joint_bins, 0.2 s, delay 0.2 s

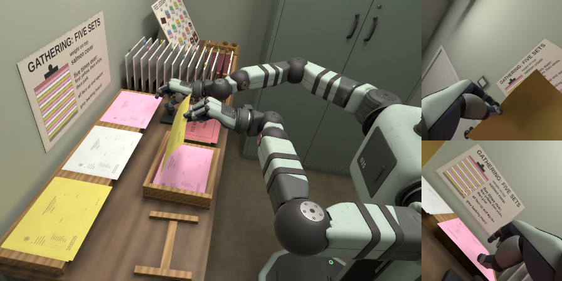R joints 91 44 85 83 12 37 -79, 739 -225 84, 65 1 -76, 76 0 65, 16, tips 13 19 104, 13 59 105, 5 37 62, -8 34 56. L joints 95 20 88 107 5 94 -74, 609 3 198, 85 1 -52, -51 -20 -84, 0, tips 12 -33 106, 14 -43 106, 5 -37 58, -8 -35 51. Torso joints 611. Base. Camera 513 591 610, 4 -78 -63, -98 -14 11

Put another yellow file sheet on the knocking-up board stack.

128 128 128 128 128 128 128 52 128 128 128 128 128 128 128 128 128 128 128 128 127 131 111 145 126 140 143 1 128 128 128 128 128 128 128 128 128 128 128 128 128 128 128 128
